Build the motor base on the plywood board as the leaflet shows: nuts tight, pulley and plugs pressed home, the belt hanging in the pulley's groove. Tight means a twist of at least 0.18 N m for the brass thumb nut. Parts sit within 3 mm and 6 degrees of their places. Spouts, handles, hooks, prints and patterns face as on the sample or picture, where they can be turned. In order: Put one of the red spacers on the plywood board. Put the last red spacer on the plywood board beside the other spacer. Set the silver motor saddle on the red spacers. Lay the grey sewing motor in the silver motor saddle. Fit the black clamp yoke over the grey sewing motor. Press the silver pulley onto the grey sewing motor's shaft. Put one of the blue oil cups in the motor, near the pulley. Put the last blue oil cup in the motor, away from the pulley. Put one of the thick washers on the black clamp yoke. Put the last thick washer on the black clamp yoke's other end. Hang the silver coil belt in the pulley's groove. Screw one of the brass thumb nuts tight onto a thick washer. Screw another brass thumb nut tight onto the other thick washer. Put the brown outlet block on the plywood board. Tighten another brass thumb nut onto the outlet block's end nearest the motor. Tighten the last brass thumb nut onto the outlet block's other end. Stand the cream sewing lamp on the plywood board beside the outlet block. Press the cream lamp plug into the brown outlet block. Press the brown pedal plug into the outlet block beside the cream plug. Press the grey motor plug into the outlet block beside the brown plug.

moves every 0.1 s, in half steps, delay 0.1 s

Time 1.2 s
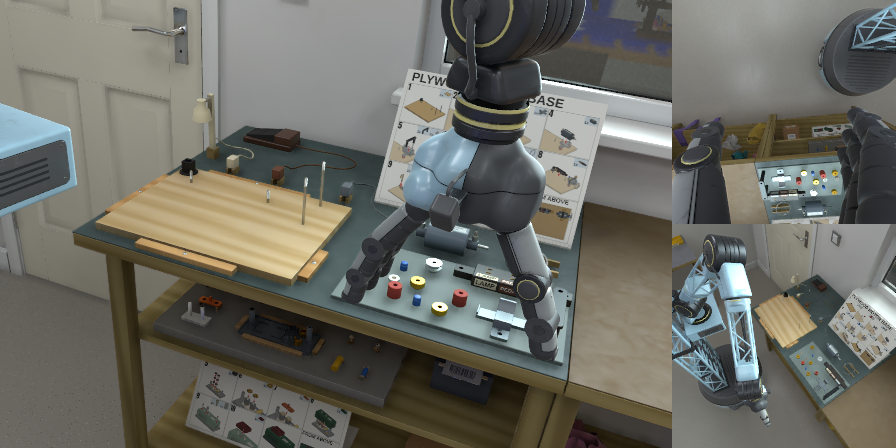C528 R537589379500600500413500550152t500408676i530590678m500590678r470590678e469453444

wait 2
R500500504 B500500499
B500500497
B500500495
R501500502500498500500 B501500494
R500500506 B501500493
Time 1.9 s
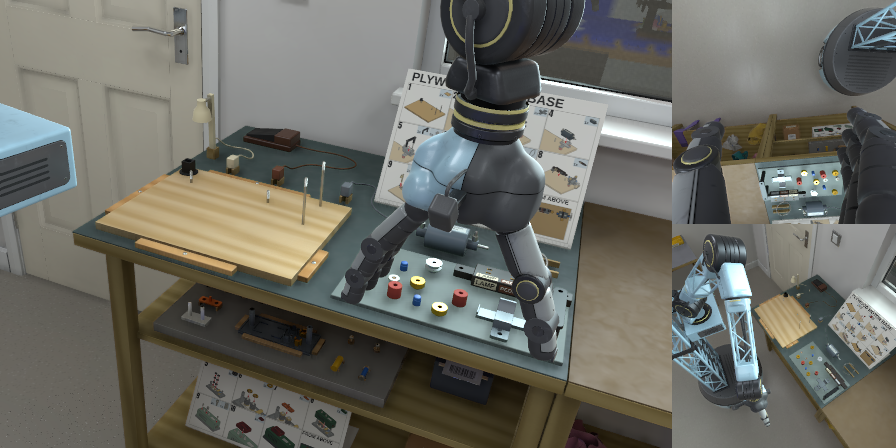C528 R537589378500600500414500550152t500408676i530590678m500590678r470590678e469453443

R501498513500498500500 B501500492
R501498513500498500500 B501500491
R502500514500496500500 B501500490
R503500518500496500500 B501500488
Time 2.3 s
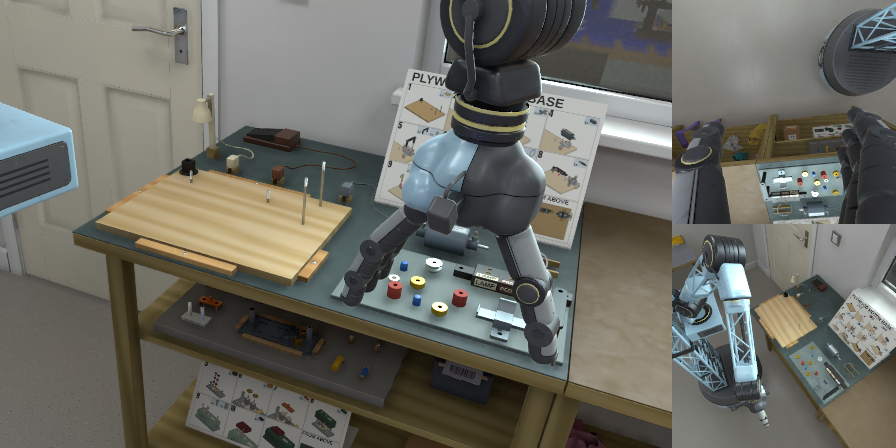C528 R537589377500600500414500551152t500408676i530590678m500590678r470590678e469452443

R503500518500496500500 B501500487
R504500520500496500500 B501500486
R503500525500494500500 B502500485
R505498528500494500500 B502500483
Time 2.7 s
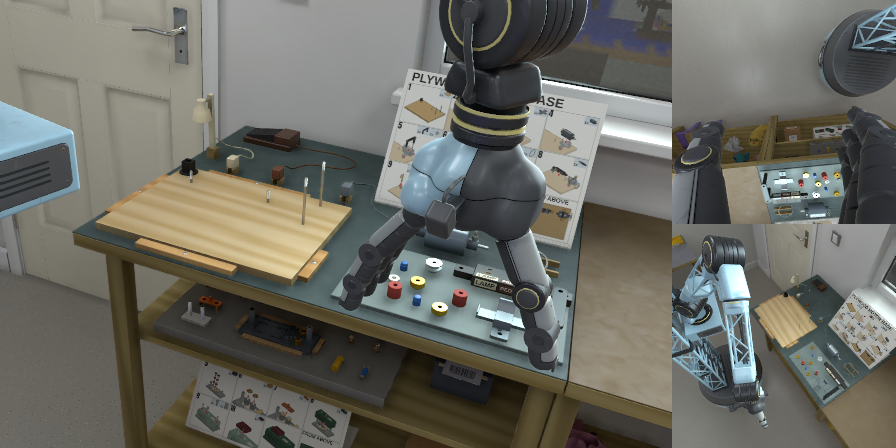C528 R536589375500600500414500552152t500408676i530590678m500590678r470590678e470452442

R506498530500494500500 B502500482
R505500533500494500500 B501500482
R505500535500494500500 B502500481
R506500536500494500500 B502500480
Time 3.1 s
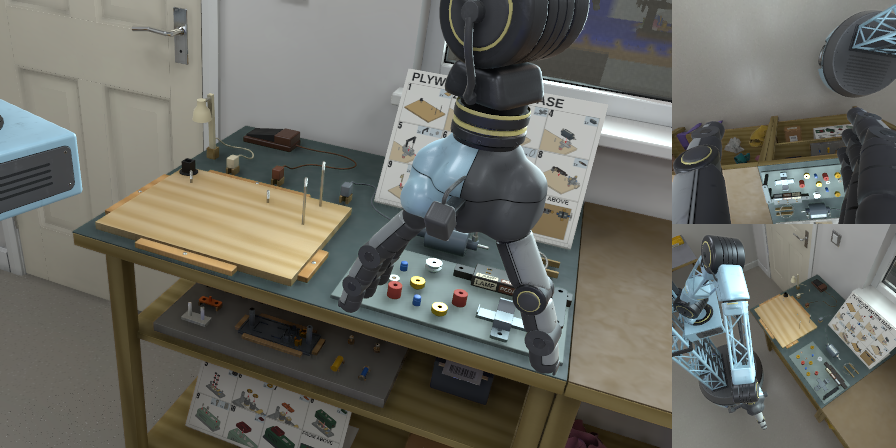C528 R536589374500600500415500552152t500408676i530590678m500590678r470590678e470451441

R506500536500492500500 B502500479
R507502538502492499500 B502500479
R506500541502492499500 B502500478
R507500545500492500500 B502500477
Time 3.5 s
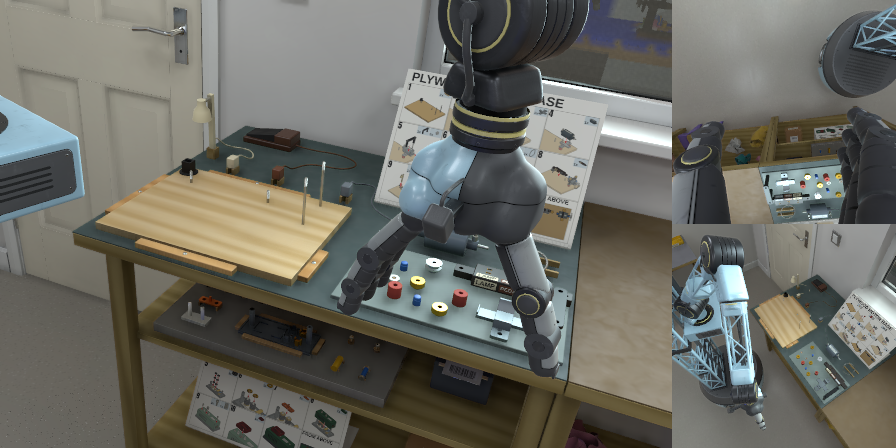C528 R536589373500600500415500553152t500408676i530590678m500590678r470590678e471450439

R506500543500492500500 B503500477
R506498543500490500500 B503500476
R509498544500490500500 B502500476
R508500546500492500500 B502500475
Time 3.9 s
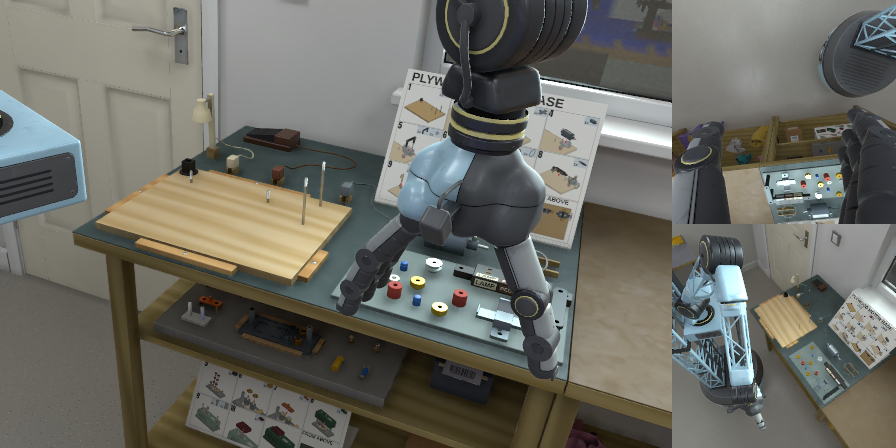C528 R536589373500600500415500553152t500408676i530590678m500590678r470590678e471449438

R508500546500492500500 B502500475
R509500550500490500500 B503500475
R509500550501490502500 B503500475
R509500550500490500500 B503500475
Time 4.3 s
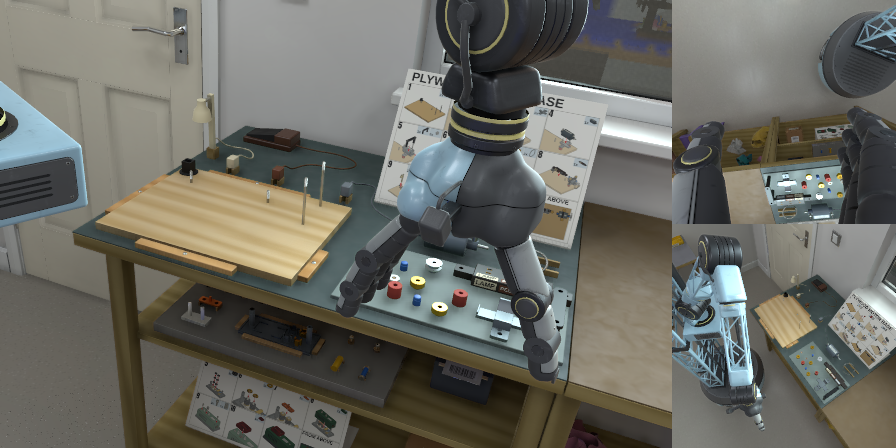C528 R535589372500600500416500554152t500408676i530590678m500590678r470590678e471448437

R509500548500490500500 B502500475
R507500549502490499500e486492512 B502500475
R509500550502490499500e486492512 B502500475
R509500550500490500500e488492518 B503500475
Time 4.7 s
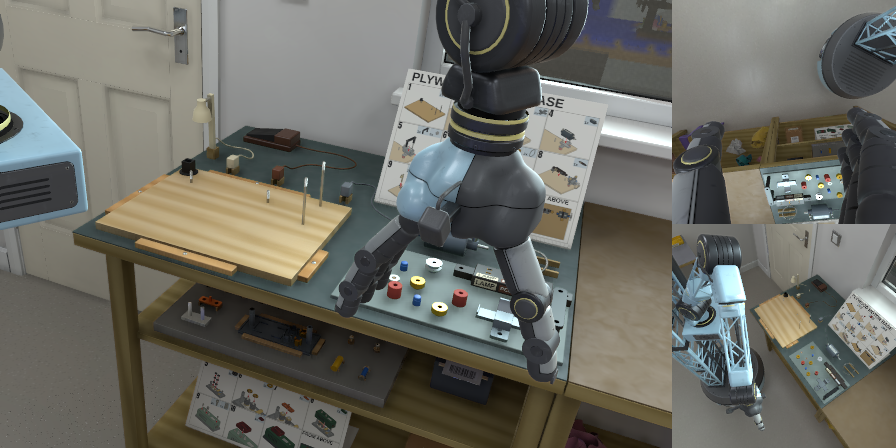C528 R535589372500600500416500554152t500408676i530590678m500590678r470590678e472447436

R509500550500490500500 B503500476
R509500550500490500500 B502500476
R508500546500490500500 B502500477
R508498546500490500500 B502500477
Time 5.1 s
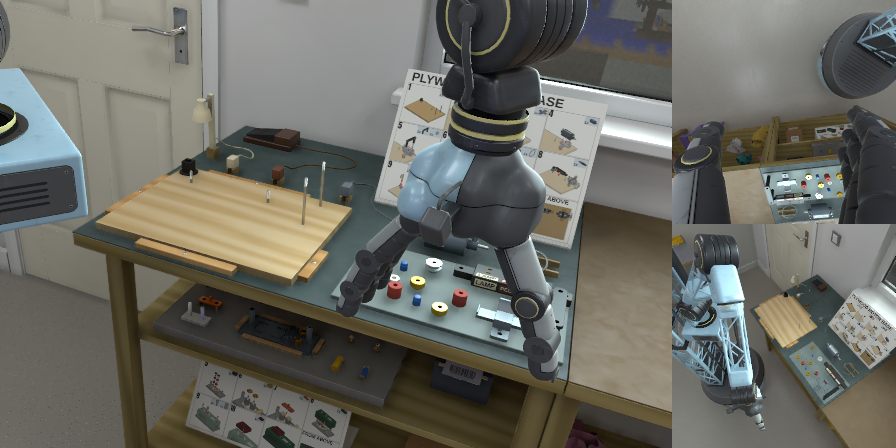C528 R535589372500600500415500553152t500408676i530590678m500590678r470590678e472446434

R510500546500492500500 B502500478
R510500546501492502500 B502500478
R507500545501492502500 B502500479
R509500544502492499500 B502500480
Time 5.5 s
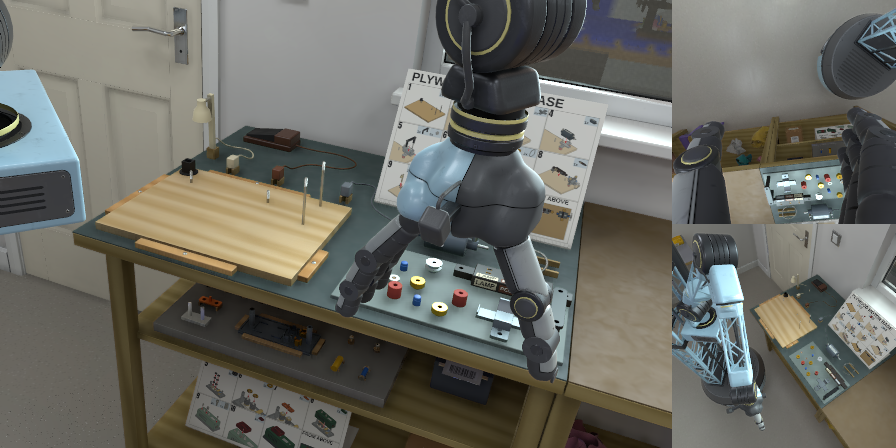C528 R535589372499600500415500553152t500408676i530590678m500590678r470590678e472445433

R508498542502492499500 B502500481
R508498540500492500500 B502500481
R507500538500492500500 B502500482
R506502536500492500500 B502500484
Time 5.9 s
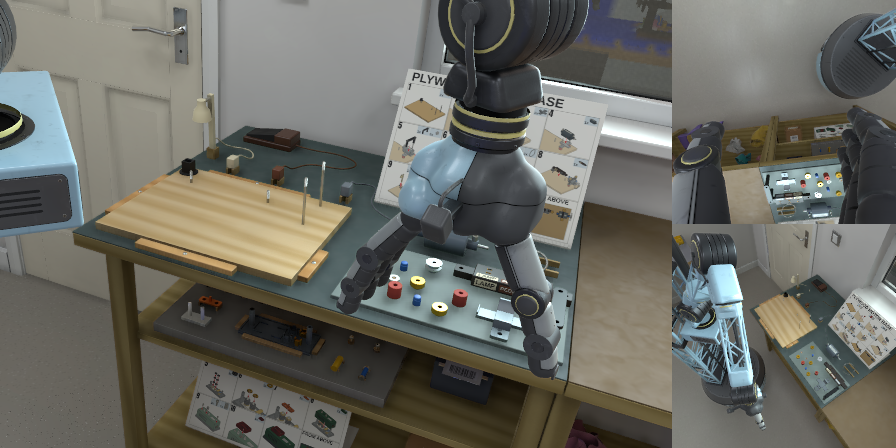C528 R536589373500600500415500553152t500408676i530590678m500590678r470590678e472444433

R505500535500492500500 B502500485
R505500535500492500500 B501500486
R506500532500494500500 B501500487
R505500528500494500500 B501500488
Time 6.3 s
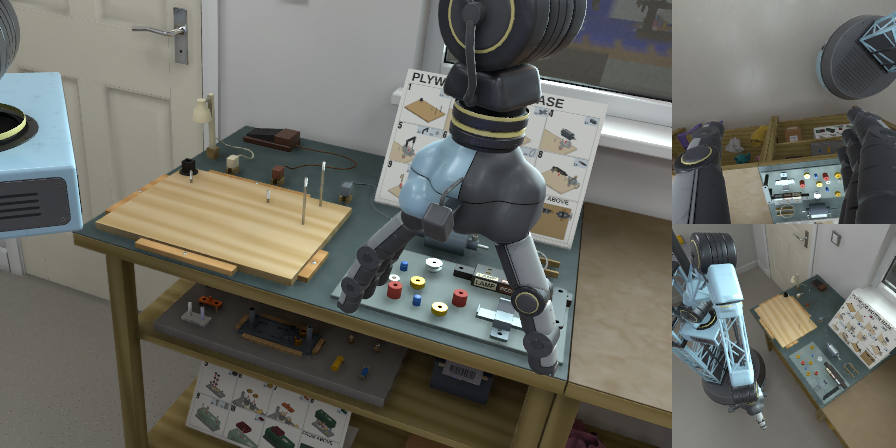C528 R536589374500600500415500552152t500408676i530590678m500590678r470590678e471443432

R506498526 B501500489
R505498524500496500500 B501500490
R505500522500496500500 B501500492
R504500520500496500500 B501500493
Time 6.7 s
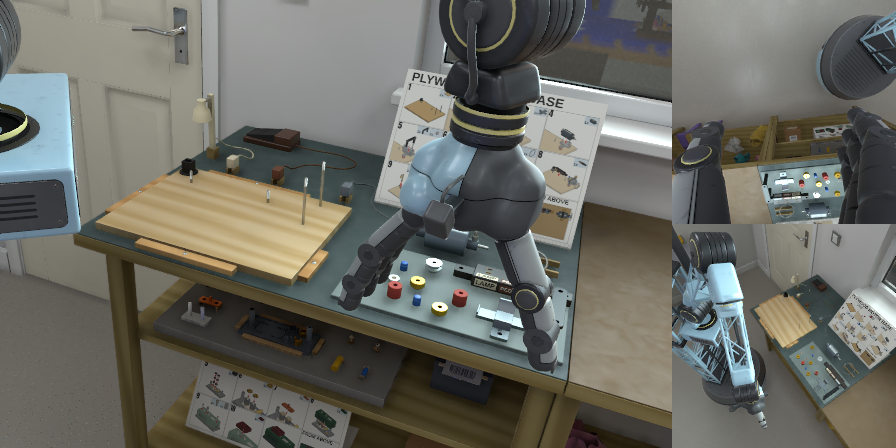C528 R536589375500600500415500552152t500408676i530590678m500590678r470590678e471443432

R503500518500496500500 B501500494
R503500514 B500500495
R503500512502498499500
R502500510 B500500499
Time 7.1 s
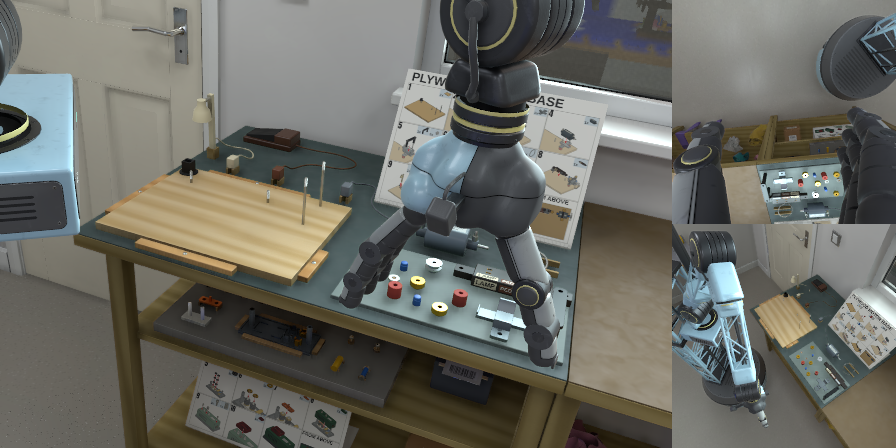C528 R536589376500600500414500551152t500408676i530590678m500590678r470590678e471442433

R501500508500498500500
hold
R501500504
hold
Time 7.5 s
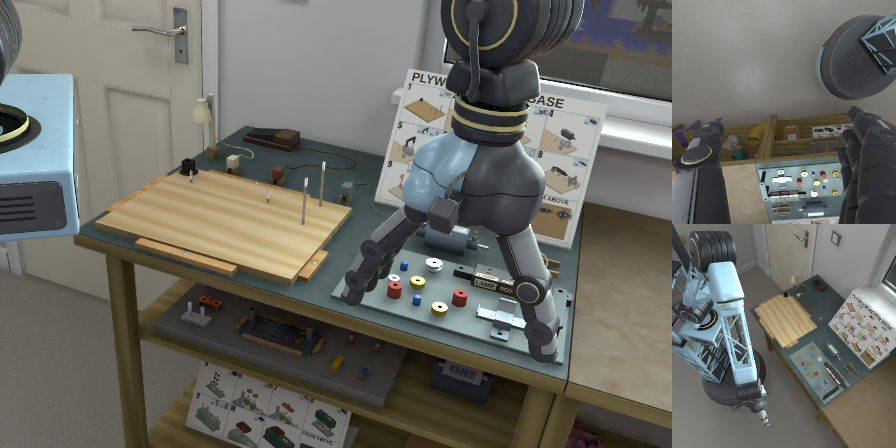C528 R537589378500600500414500550152t500408676i530590678m500590678r470590678e471442433

hold
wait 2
Ri500502499r500502499
Ri500510495r500510495
Ri500520490r500520490
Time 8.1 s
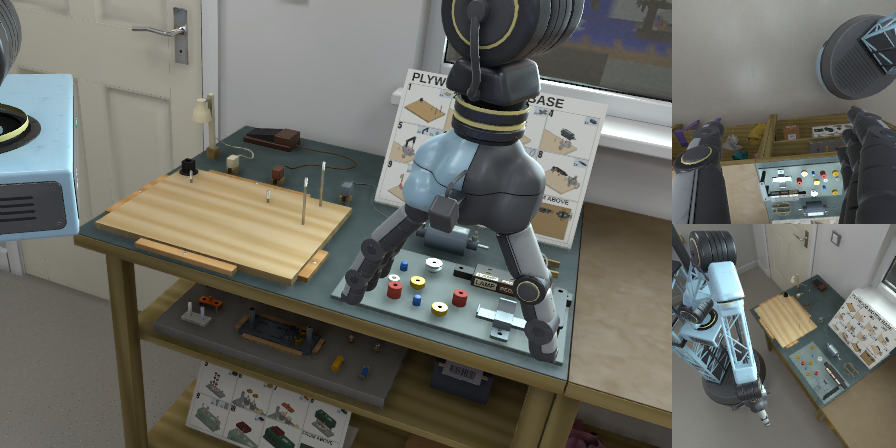C528 R537589378500600500414500550152t500408676i530591678m500590678r470591678e471442433

Ri500523487r500523487
Ri500524484r500524484
hold
Ri500509492r500509492
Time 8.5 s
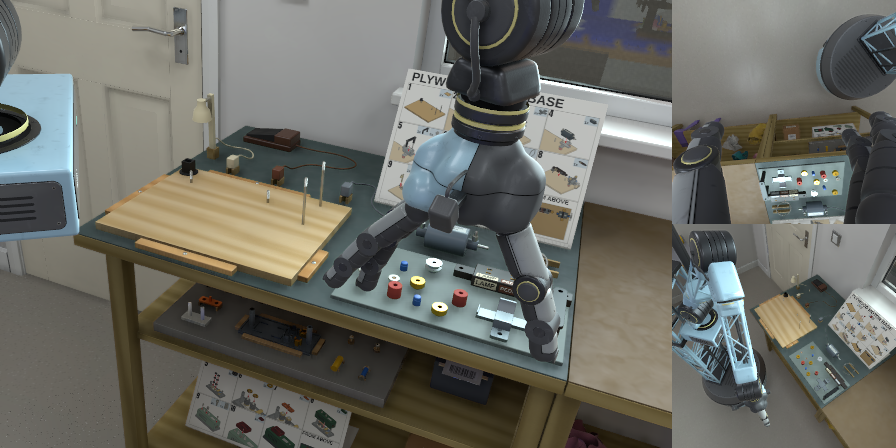C528 R537589378500600500414500550152t500407676i530616664m500590678r470616664e471442433

Ri500503497r500503497
Ri500502498r500502498
R499496503500496500500t500503500i500503497m500497500r500503497
R500488506500488500500t500507500m500494500e495498515
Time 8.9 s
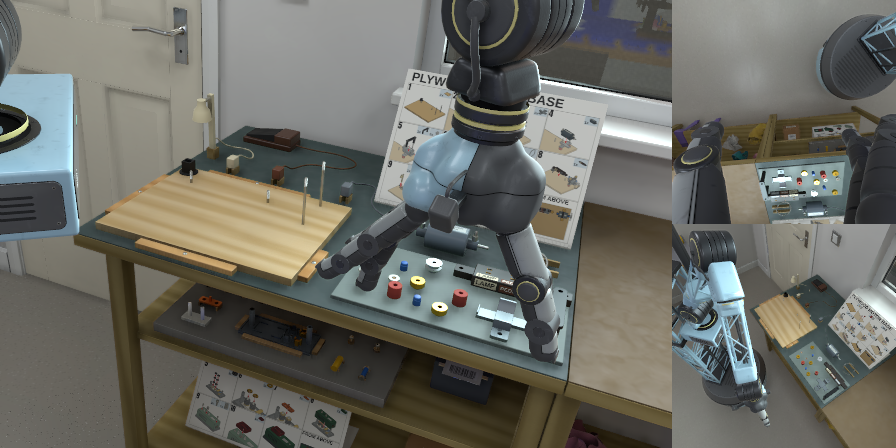C528 R537589378500600500414500550152t500407676i530621660m500590678r470621660e471442433

R500488515500474500500t500509500m500491500e493498520
R500502528500454500500t500510500m500490500
R501516534500442500500t500510499m500490499
R501520534500438500500t500508499m500490499
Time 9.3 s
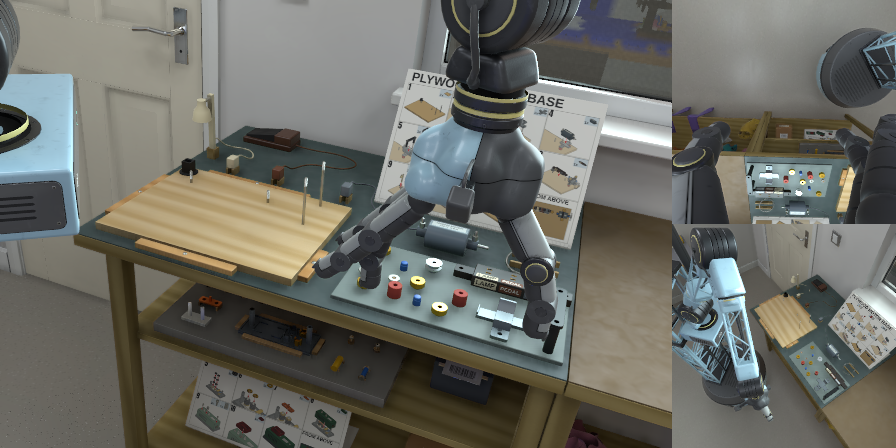C528 R537588382500600500405500532140t500417676i530621661m500580679r470621661e469442435

R500520537500438500500t500507500m500490500
R502518538500440500500t500506500m500490500
R502518536500440500500t500507500m500489500
R502520536500438500500t500507500m500489500
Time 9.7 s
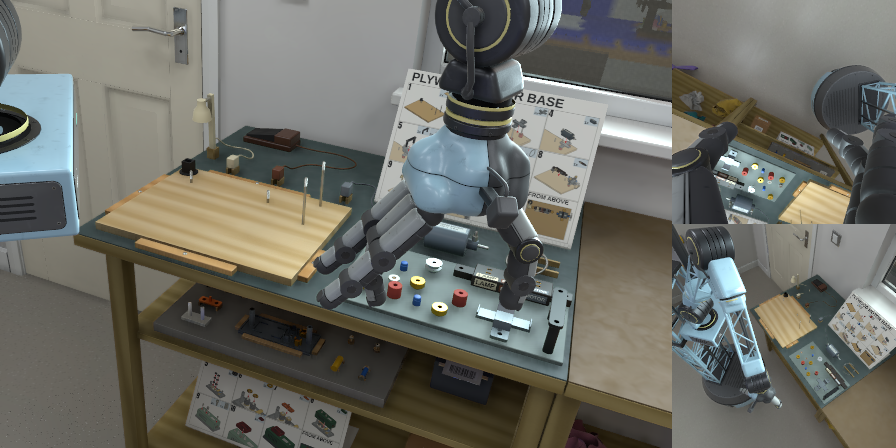C528 R537592389500600500401499486118t500426676i530620661m500567678r470621661e469441433

R499520535500438500500t500508500m500489500
R500520537500440500500t500508499m500489500
R500518537500440500500t500509500m500489500
R502518536500440500500t500509500m500488500
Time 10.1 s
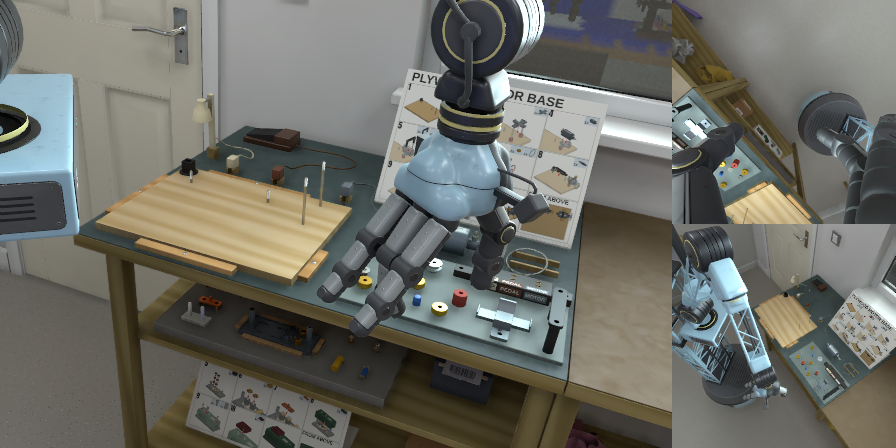C528 R537597397499600499418499443096t500435676i530620661m500553678r470621661e469441431

R500518537502440499500t500509500m500488500
R500520537502438499500t500509500m500488500
R499520535500438500500t500509500m500489500
R500520537500440500500t500509500m500489500
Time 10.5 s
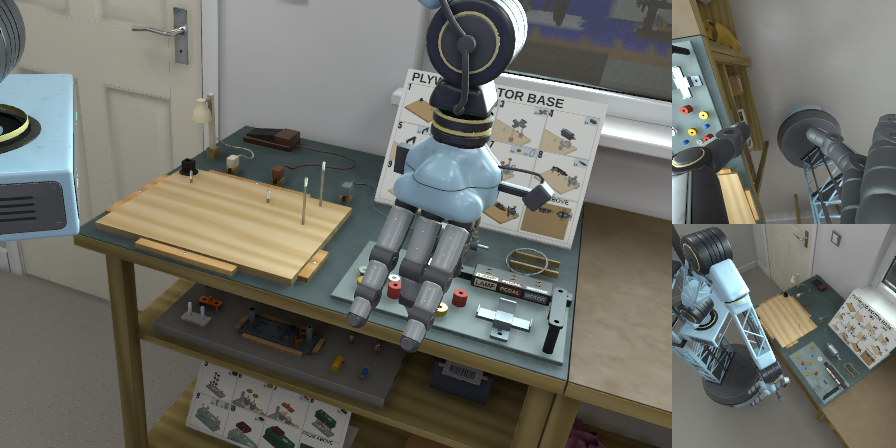C528 R538601405500600500453500412072t500444676i530620661m500539678r470620661e469441429

R502520536500440500500t500510500m500495500
R501518534500440500500t500511500m500496500
R502518536500438500500t500512500e510504481
R500518537500438500500t500512500m500498500e510506481
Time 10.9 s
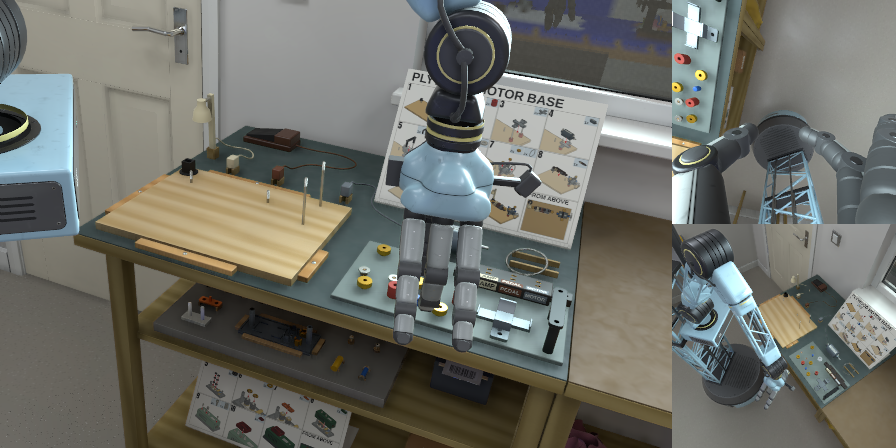C528 R538605412500600499497499400052t500455676i530620661m500530678r470620661e471442428

R499520535502440499500t500502499m500497499
R500520537502440499500t500510497i500502498m500483495r500502498
R502520536500440500500t500503500i500504496m500500501r500504496
R502520536500438500500t500504501m500504502
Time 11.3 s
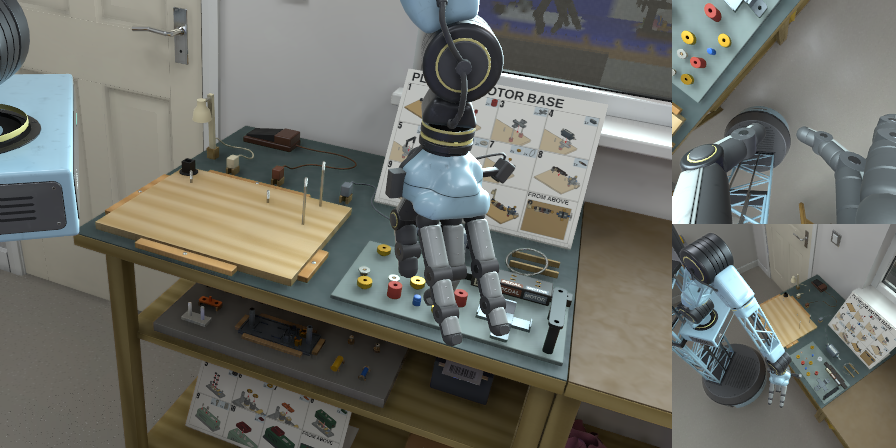C528 R538609420500600500542499409036t500464675i530620661m500524677r470620661e474443425

R501516530500450500500t500500501m500505502
R499506513500476500500t500502500i500503497m500503500r500503497
R499500503t500502500m500502500
Ri500503497r500503497
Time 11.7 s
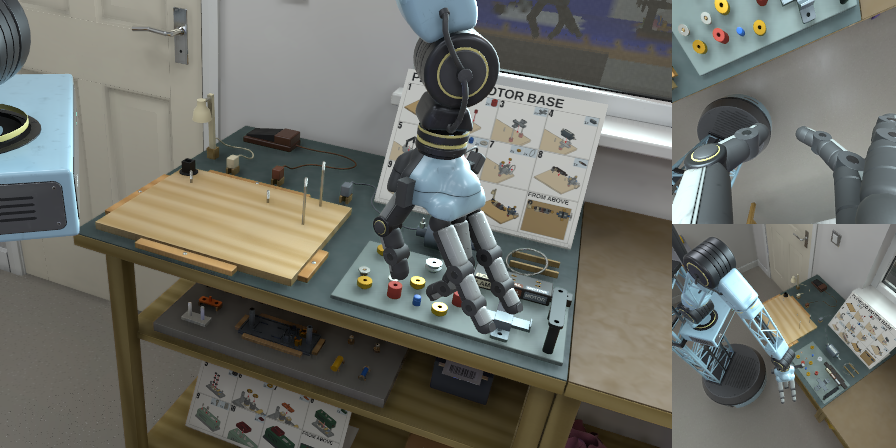C528 R538612426500600499571499429035t500468676i530619662m500526678r470619662e476445424

Ri500503497r500506494
R500504506500488500500i500503497
R500512522500464500500
R500518532500446500500
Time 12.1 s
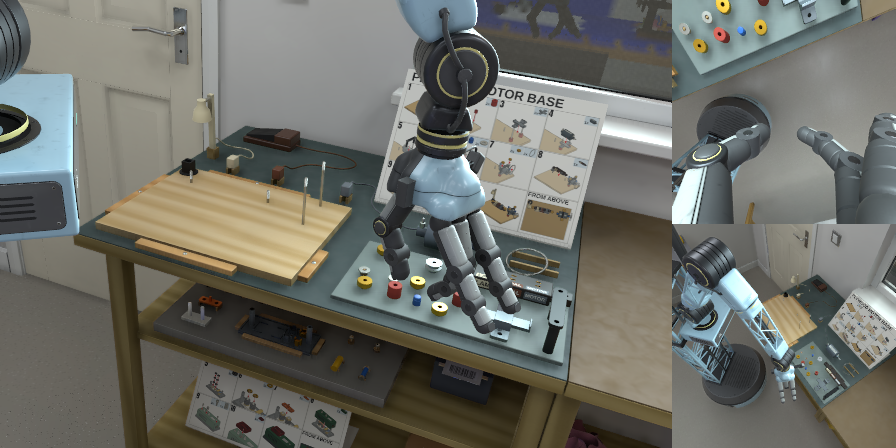C528 R538613427500600499573499432035t500469676i530616664m500528678r470618662e476445424

R502520536500438500500
R502518536500438500500i500506495
R500518537500438500500
R500520537501438502500
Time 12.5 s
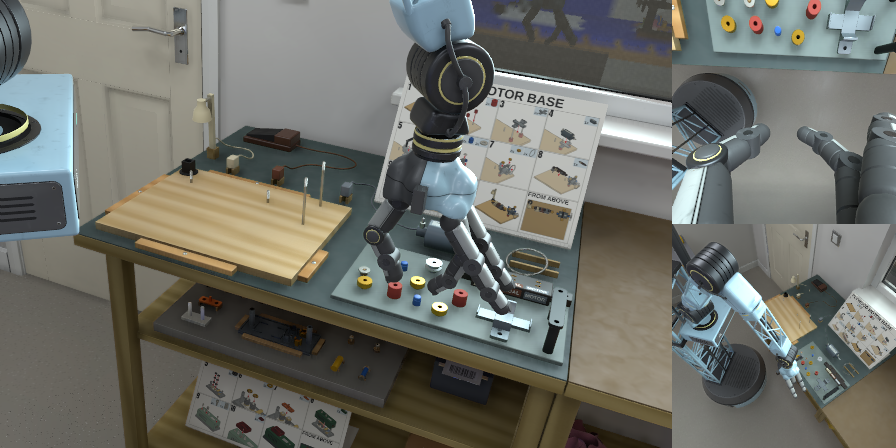C528 R538617434501600500595499469035t500469676i530616664m500528678r470619662e480448423

R499520535501440502500i500505496
R501520534500440500500i500505496
R500520537500440500500i500505496
R500520537500438500500i500504496
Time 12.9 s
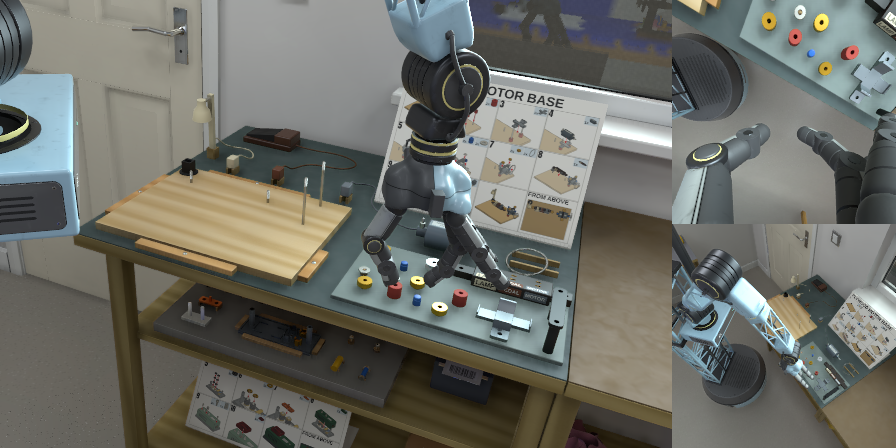C528 R538622443500600500598500521035t500469676i530622660m500528678r470619662e485452422

R501520534500438500500e522520489
R501520534500440500500i500503497
R502518536500440500500
R500518539500440500500i500505496
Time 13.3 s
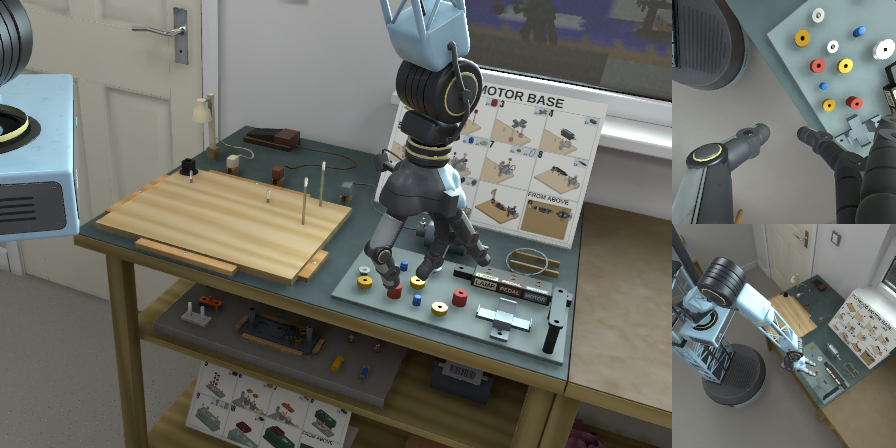C528 R538625449500600499582500558035t500469676i530621660m500528678r470619662e489456421

R500520537502440499500
R499520535502438499500i500502498
R501520534500438500500
R502518536500440500500
